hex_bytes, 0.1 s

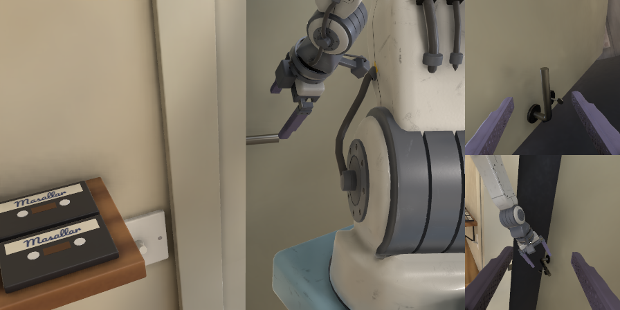R 405 205 745, -98 7 21, 20 -5 98, 80. L 81 409 831, -24 80 55, 12 58 -80, 80. Camera 1481, -1 52 86, 100 1 0

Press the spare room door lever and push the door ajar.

done
